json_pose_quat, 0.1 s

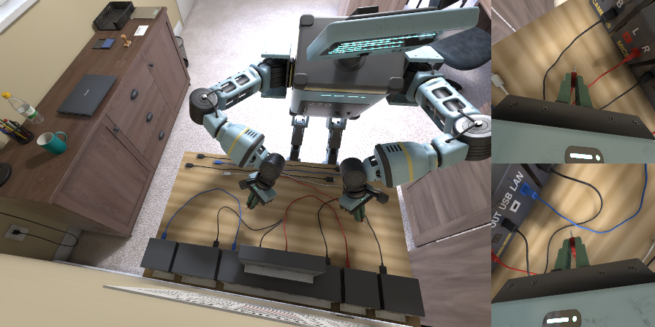R 550 -282 96, 35 -35 -87, -69 -72 1, 10. L 543 107 98, 36 35 -87, 70 -71 0, 10. Base. Camera 842 -183 932, -48 -15 -86, -16 98 -8
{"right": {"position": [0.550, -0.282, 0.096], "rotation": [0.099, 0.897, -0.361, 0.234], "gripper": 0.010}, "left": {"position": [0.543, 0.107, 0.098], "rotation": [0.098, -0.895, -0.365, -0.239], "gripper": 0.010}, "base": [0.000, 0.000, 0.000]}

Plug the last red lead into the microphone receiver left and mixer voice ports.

{"right": {"position": [0.573, -0.236, 0.097], "rotation": [0.077, 0.922, -0.294, 0.241], "gripper": 0.000}, "left": {"position": [0.567, 0.108, 0.100], "rotation": [0.080, -0.919, -0.297, -0.246], "gripper": 0.000}}
